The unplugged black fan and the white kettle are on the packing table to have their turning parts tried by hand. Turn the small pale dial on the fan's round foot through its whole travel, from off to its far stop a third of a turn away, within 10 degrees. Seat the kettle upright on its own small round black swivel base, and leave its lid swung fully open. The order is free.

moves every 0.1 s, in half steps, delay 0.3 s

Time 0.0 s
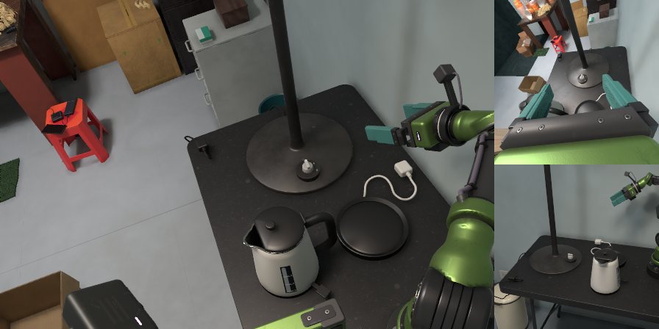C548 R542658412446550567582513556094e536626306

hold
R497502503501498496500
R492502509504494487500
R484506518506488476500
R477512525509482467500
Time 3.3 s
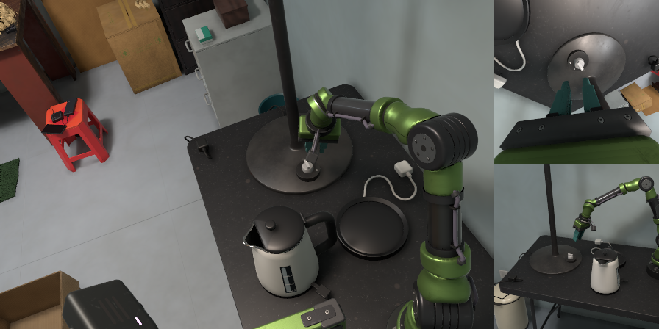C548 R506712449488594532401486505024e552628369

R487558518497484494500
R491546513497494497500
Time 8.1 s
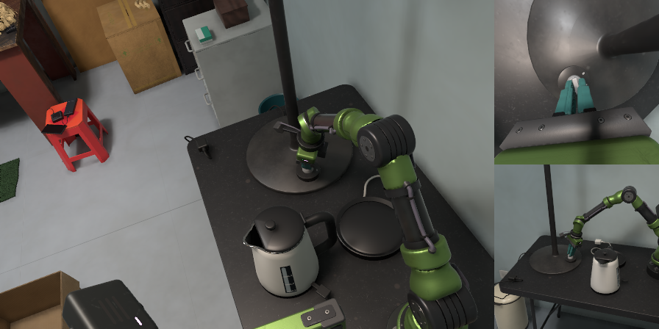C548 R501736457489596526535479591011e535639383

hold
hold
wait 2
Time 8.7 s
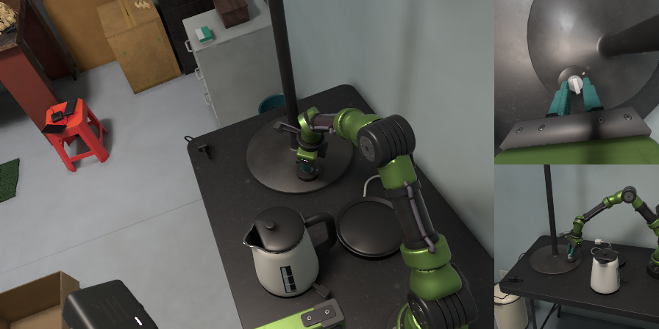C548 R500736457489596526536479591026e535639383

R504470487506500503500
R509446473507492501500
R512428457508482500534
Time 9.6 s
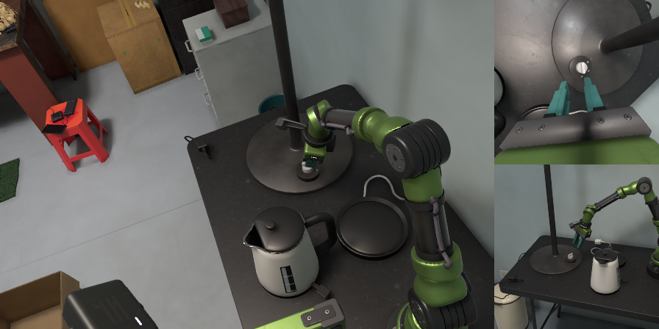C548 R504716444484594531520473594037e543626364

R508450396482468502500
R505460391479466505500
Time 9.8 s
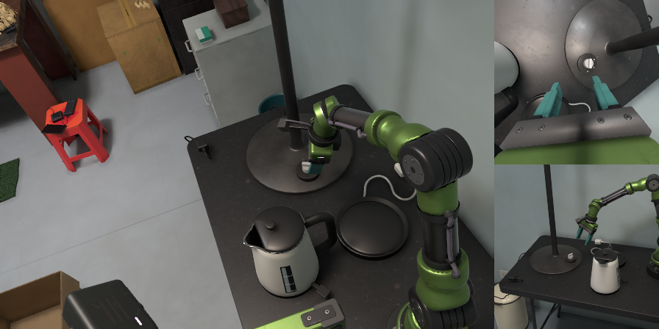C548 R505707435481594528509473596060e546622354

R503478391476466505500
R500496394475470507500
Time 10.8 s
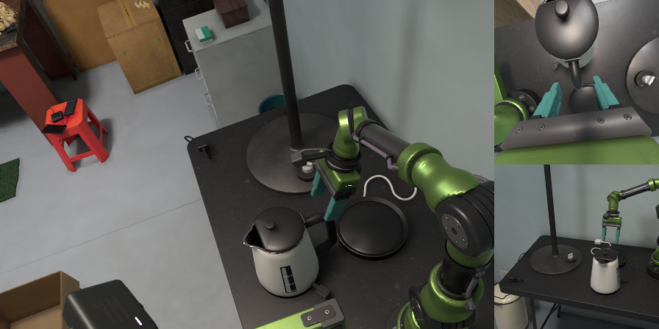C548 R507698393469595490470500595060e550619330

R484544494
R481556494500500500482
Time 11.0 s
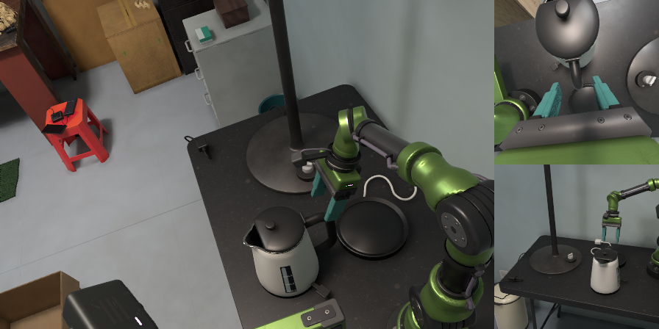C548 R507698393469595490469500595060e550619330

R479562494
R479562494
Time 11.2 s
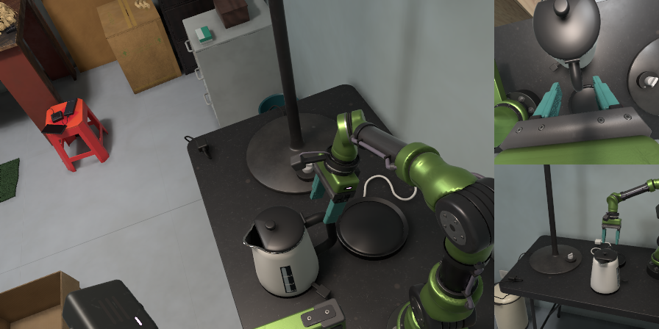C548 R506701393469595490469500595060e550619331

R483550495
R488538495
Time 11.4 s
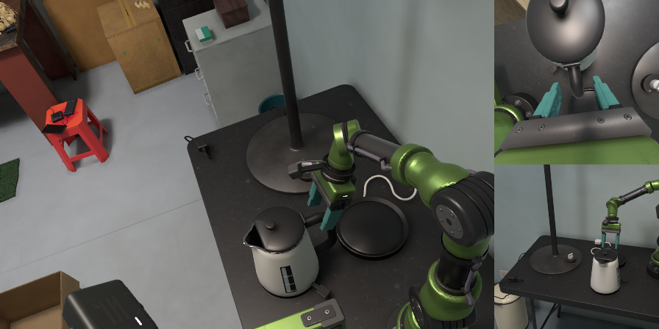C548 R503707392469595490469500595060e550619334

R491528495
R493520499
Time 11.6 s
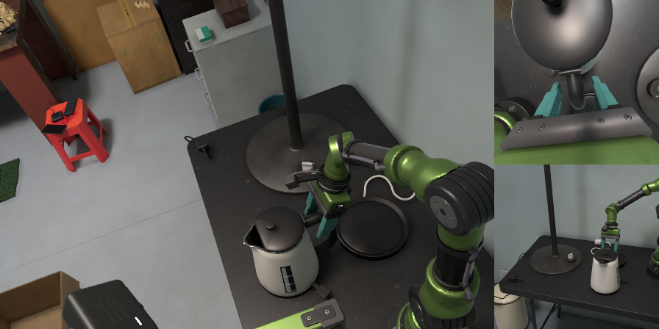C548 R501714392469595489469501595050e549619338

R497510500
hold
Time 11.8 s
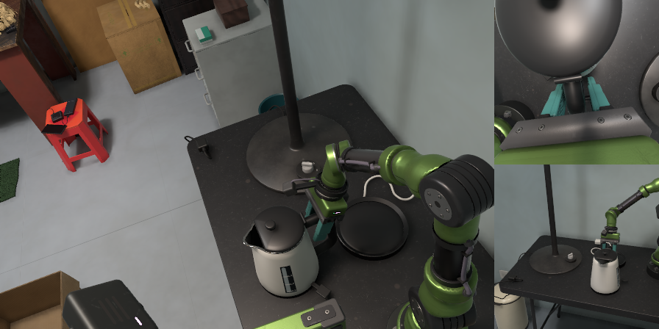C548 R500718391469595490469501595042e548620341

R500500500
R500500500500500500460
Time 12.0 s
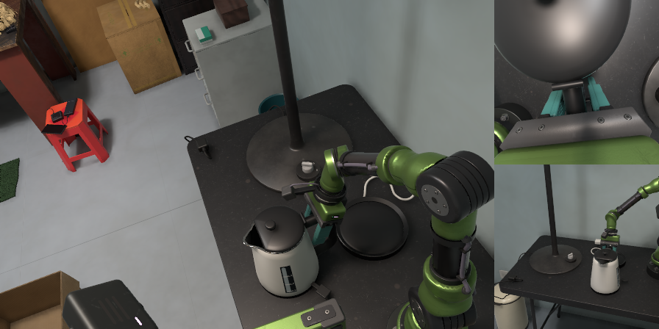C548 R499721391469595490469500595042e547620343

R500500500500500500460
R500500500500500500460
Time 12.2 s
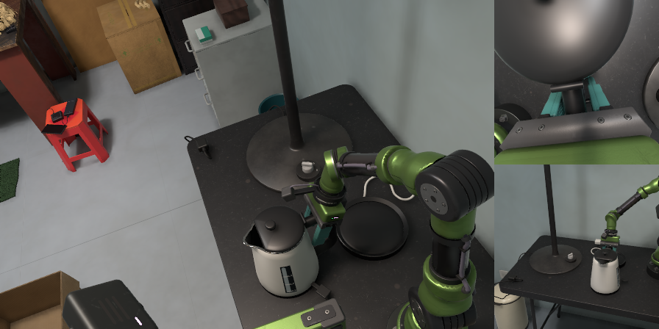C548 R499721391469595490469500595042e547620343

hold
R500500500500500500463
hold
R500498500
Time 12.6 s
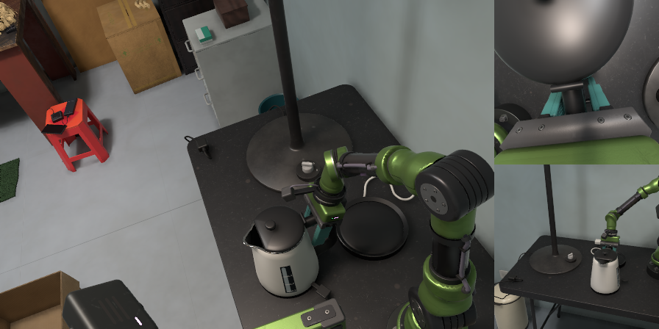C548 R499721391469595490469500595037e547620343

R500488500
R500474500
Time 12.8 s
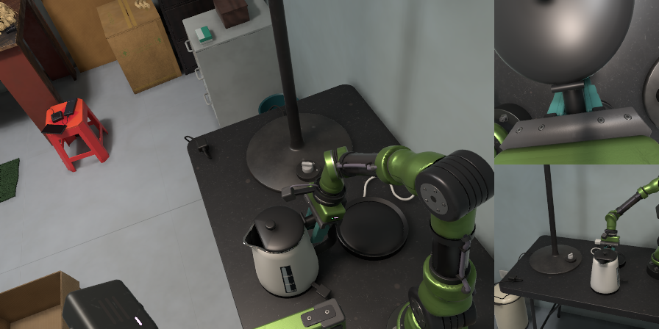C548 R499721391469595490469500595028e547620343

R499456501
R497448503
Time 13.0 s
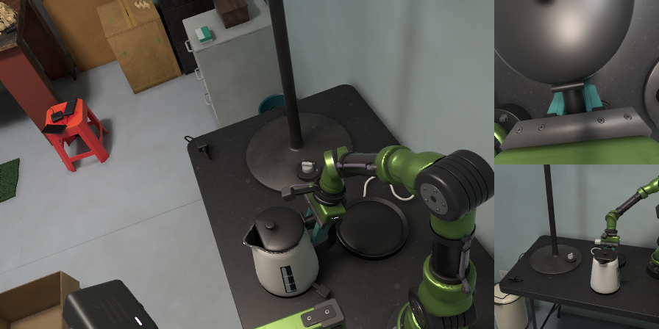C548 R499721391469595490469500595028e547620343

R496452502
R499454501
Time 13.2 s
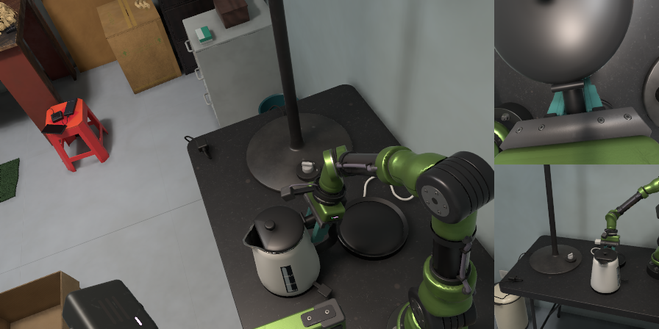C548 R499720391471595490469501595028e548620342

hold
hold
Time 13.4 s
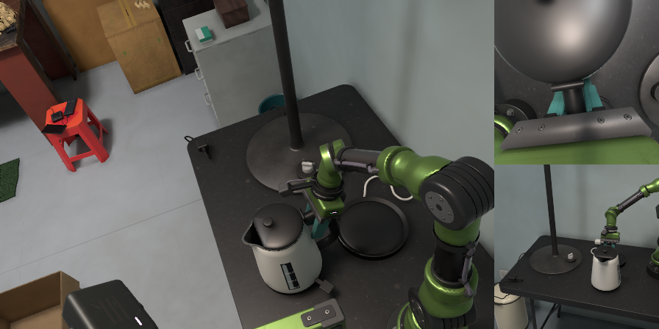C548 R499715391473596490469501595028e548619339

R497492500
R497490500498500509500
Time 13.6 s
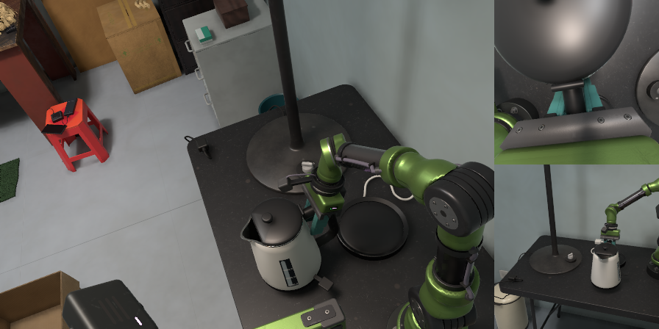C548 R499711391472596490469501595028e549619336

hold
R500492500498500509500
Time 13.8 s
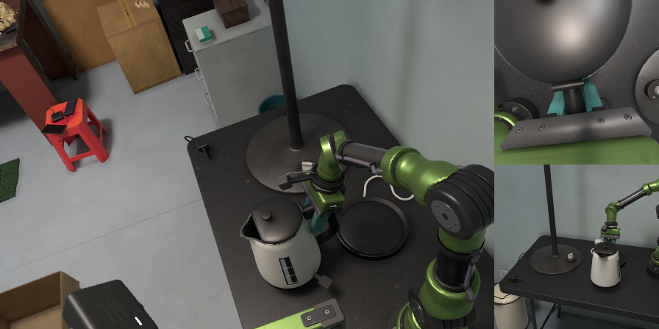C548 R499710391472595491469500595028e549619336

hold
hold
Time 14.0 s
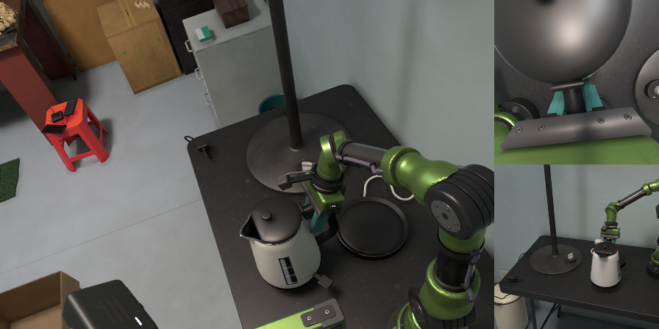C548 R499710391471595490469500595028e549619336

hold
hold
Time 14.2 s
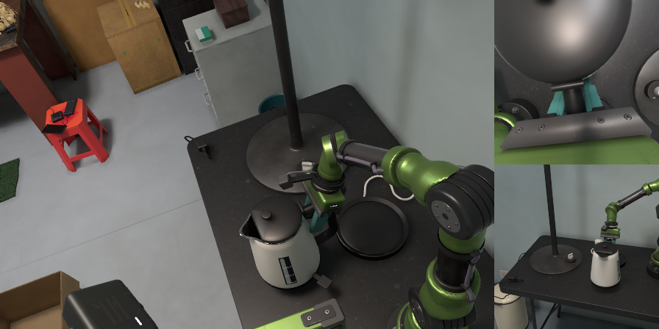C548 R499710391470595490469500595028e549619336

R497492500498500509500
hold
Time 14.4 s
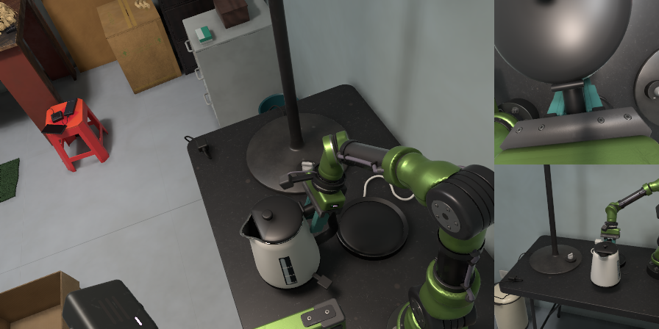C548 R499710391470595490469500595028e549619336

R497492500
hold
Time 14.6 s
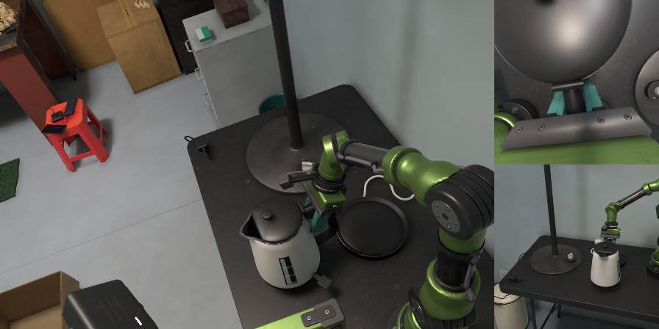C548 R499710391470595490469500595028e549619336

hold
hold
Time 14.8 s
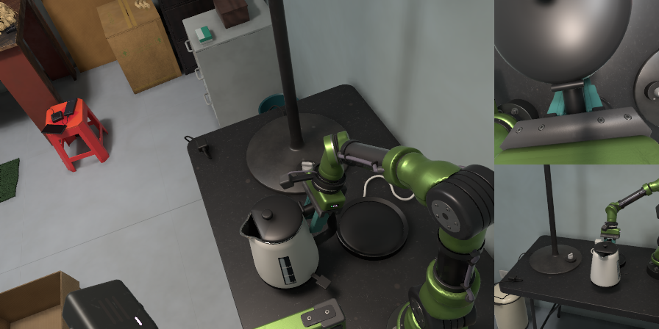C548 R499710391469594490469500595028e549619336

R510488501497506506500
R520484502497512506500
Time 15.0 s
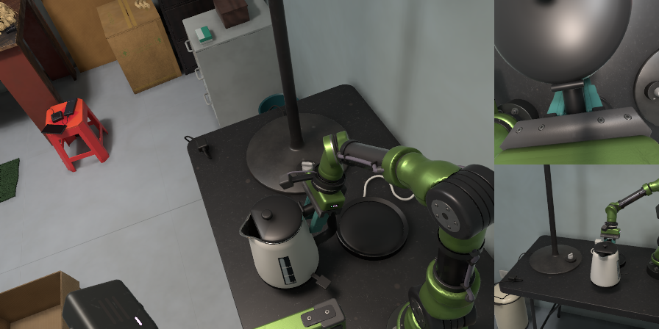C548 R499710391469595490469500595028e549619336

R531482502497518506500
R541480503498522509500
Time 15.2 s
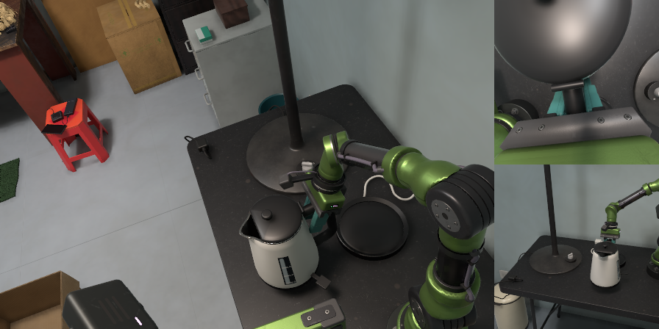C548 R499710391469595490469500595028e549619336

R554480503498528509500
R561482505497532506500
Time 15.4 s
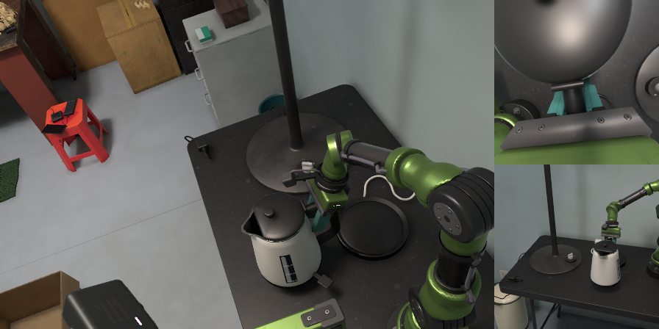C548 R501709391469595491474500596028e549619334

R564486504497534506500
R561488505499534507500
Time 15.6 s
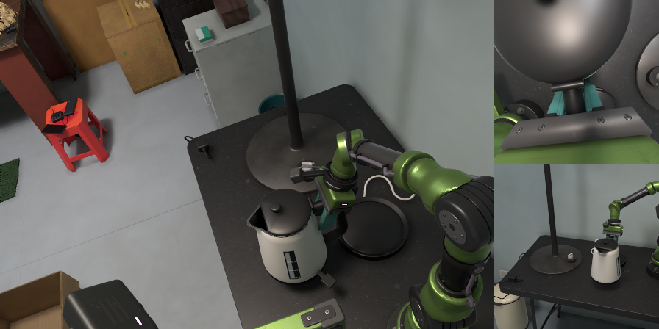C548 R505708391467594493482500598028e550619330

R561488505499534507500
R561490505499534507500
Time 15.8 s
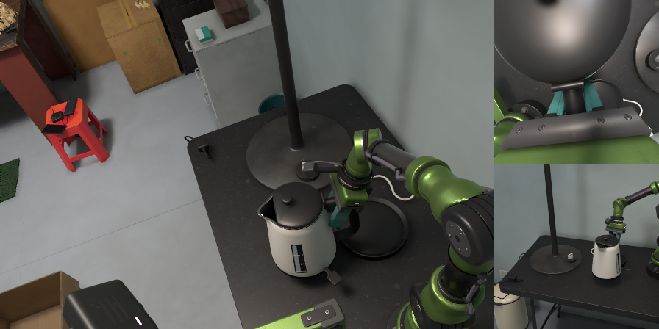C548 R512707392466594497494501600028e551620325

R558492505499534507500
R554494503500534506500
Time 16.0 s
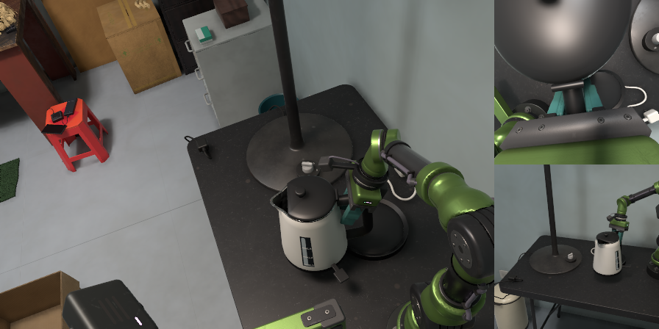C548 R519706392466594501508501600028e551620321

R553496505500534506500
R553496505500532506500
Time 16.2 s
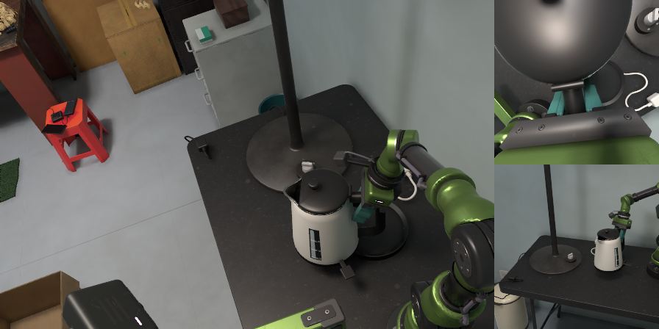C548 R526706392466594505521502598028e551621318

R550500505503532506500
R547502508503532506500
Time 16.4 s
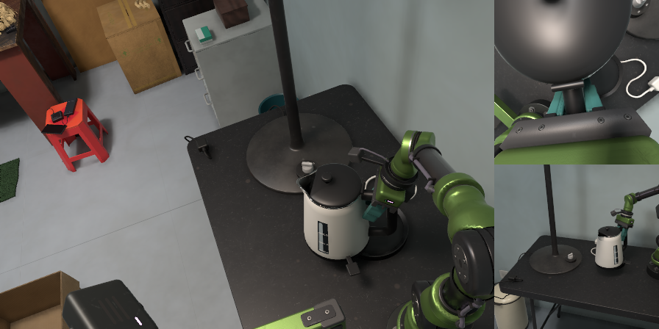C548 R533706393467594510534502594028e550621316

R541506508502524504500
R536508508502514504500
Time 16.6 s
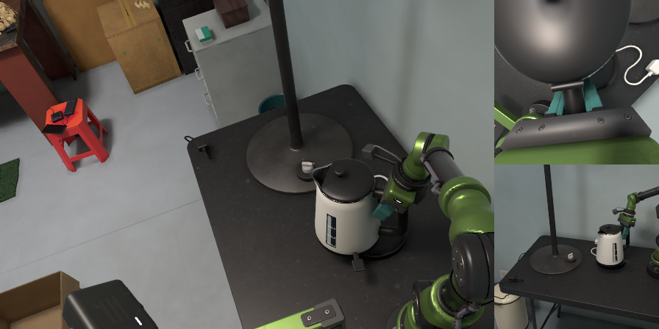C548 R539707393469594513546503589028e549622315

R526508507503506506500
R517504508
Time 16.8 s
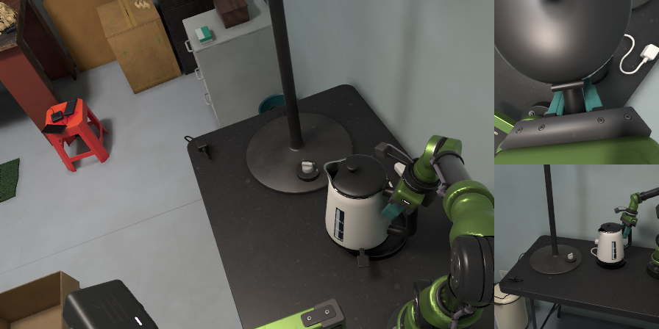C548 R544708394471594518557503582028e548622314

R507500504
hold
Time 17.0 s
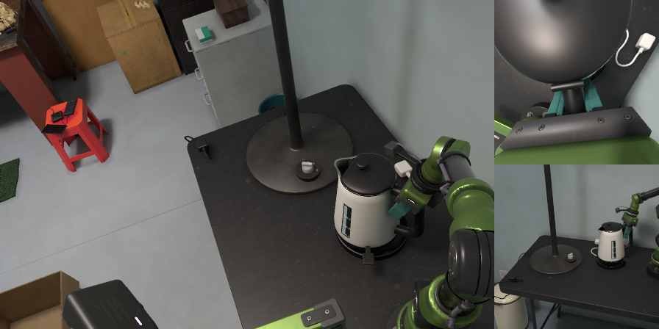C548 R548710395472594518562503578028e548621316

hold
R499490501506500505500
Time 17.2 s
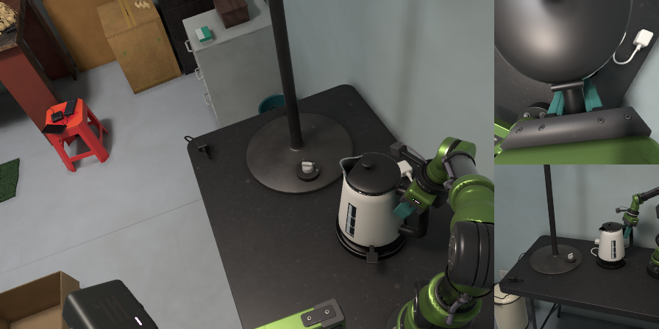C548 R550711396472594519562503578028e549621318

hold
R500492500507500504500
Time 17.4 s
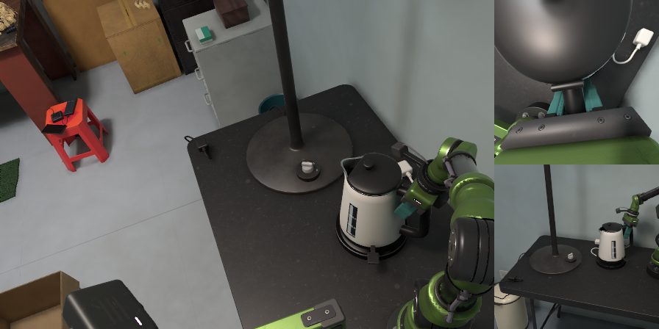C548 R551712396472594519562503578028e549621319

hold
hold
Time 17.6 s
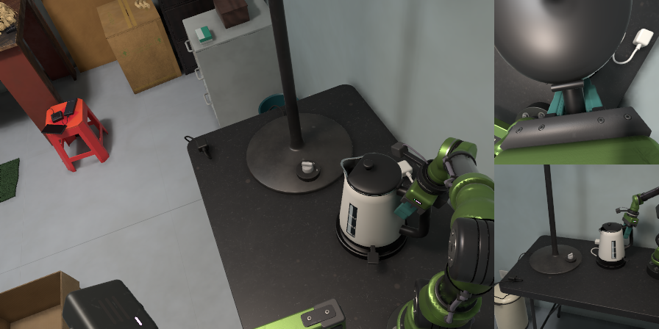C548 R551712396472594519562503578028e549621319

hold
hold
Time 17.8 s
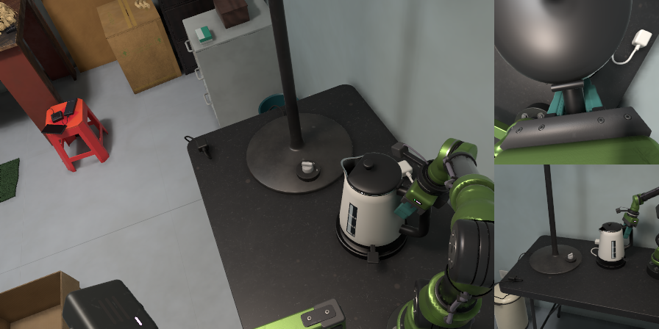C548 R551712396473594520562501578028e549621318

R499490501
R499490504506500505500
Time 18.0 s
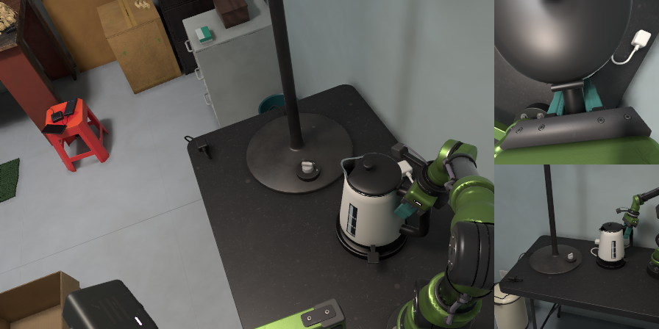C548 R551712396473594521562501578028e549621318

hold
R500492500
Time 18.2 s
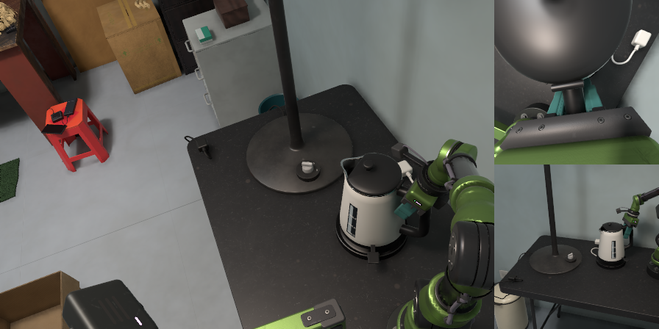C548 R551712396473594521562501578028e549621318

hold
hold
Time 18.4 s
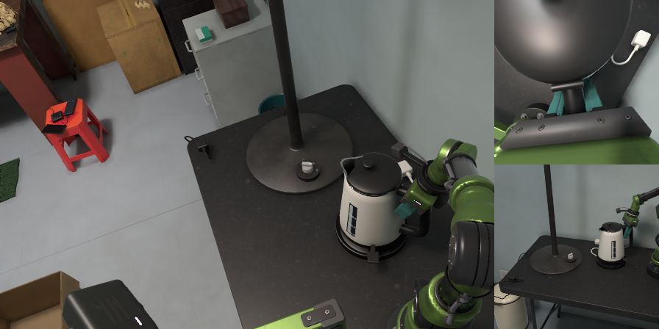C548 R551712396473594521562501578028e549621318

hold
R499496499
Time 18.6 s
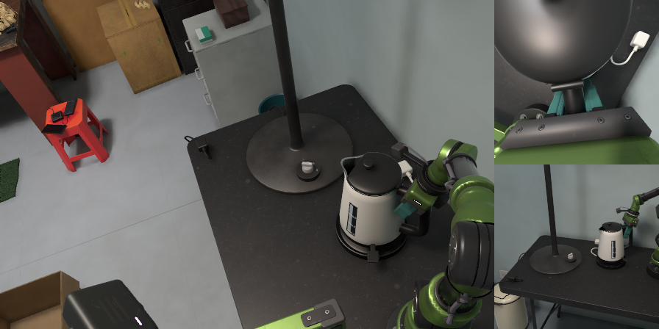C548 R551712396473594521562501578028e549621318

R499502499
R499502499
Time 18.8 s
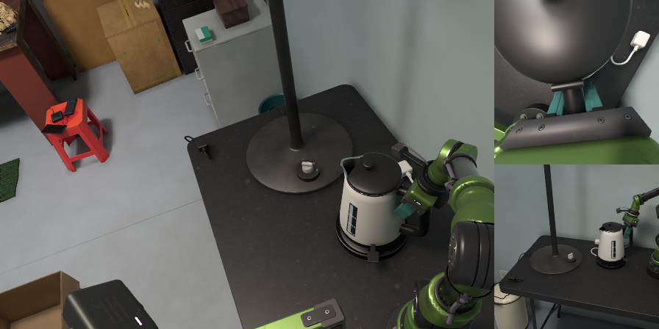C548 R551712396473594521562501578028e549621318

R500500500
R500500500503500506500
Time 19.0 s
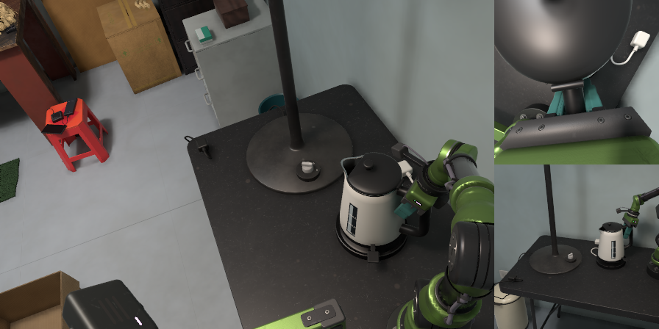C548 R551712396473594521562500578028e549621318

R500502500
R499502499
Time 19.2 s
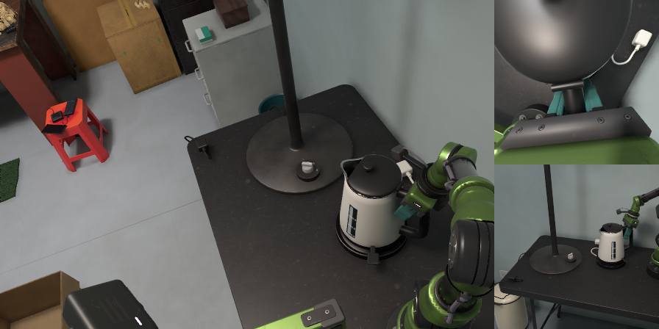C548 R551713396473594521562501578028e549621318

R500500500
R499500501
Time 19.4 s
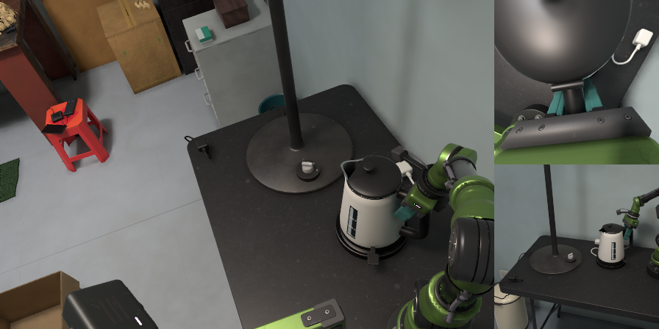C548 R551714396473594521562501578028e549621319

R499502501
R499502499
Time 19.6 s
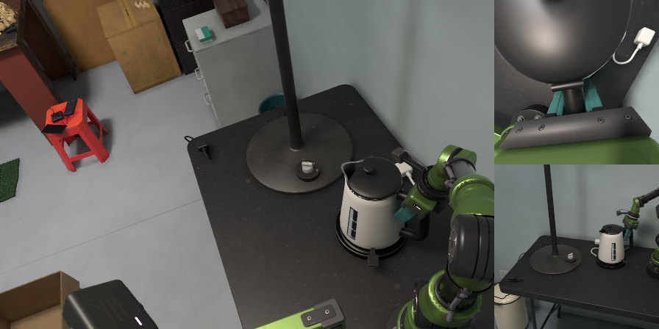C548 R551716396472594521562501578028e549620320

R499502499503500506500
R499506499
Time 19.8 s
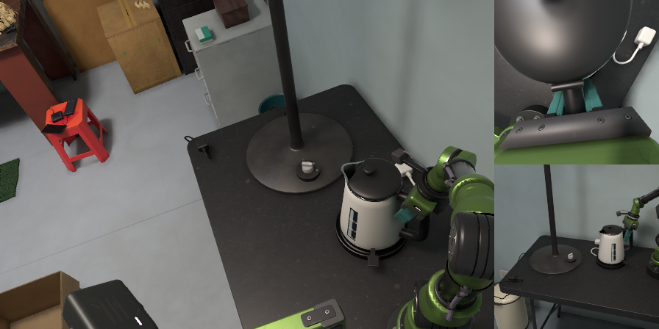C548 R551716396472594521563501578028e549620321

R500492500503500506500
hold
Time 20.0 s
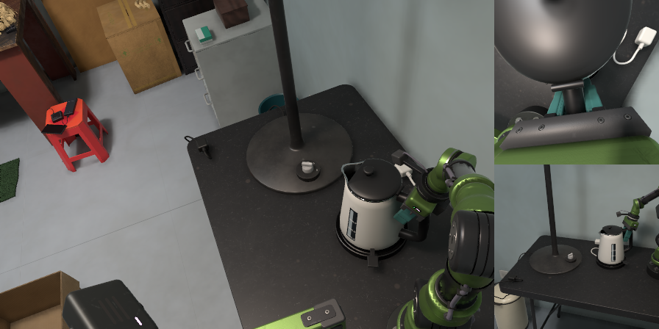C548 R551717396472593522562501578028e549620321

hold
hold
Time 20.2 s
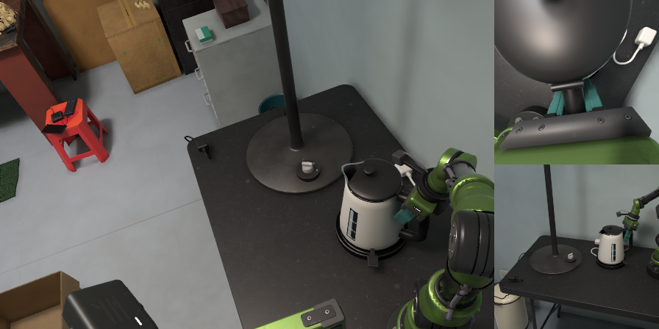C548 R551717396472593522562501578028e549620321

hold
hold
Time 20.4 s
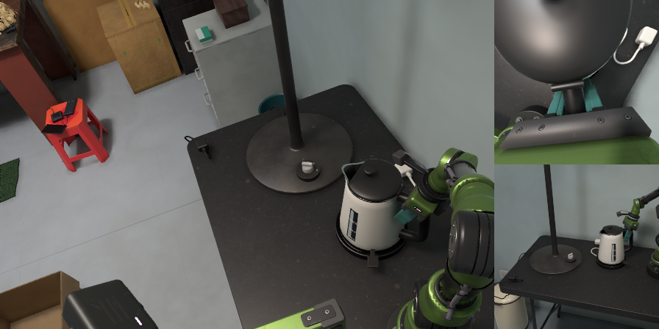C548 R551717396472593521562501578028e550620321

R497500500499500499518
hold
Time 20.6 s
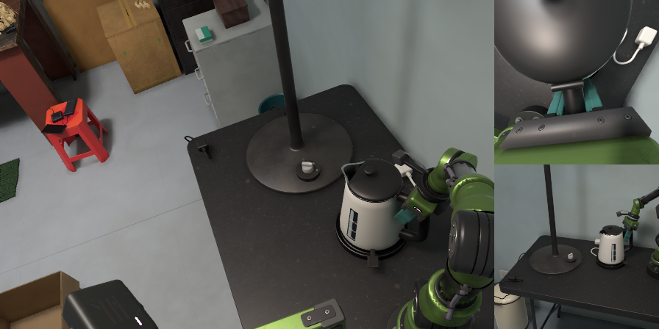C548 R551717396472593521562501578028e550620321

hold
R499500499
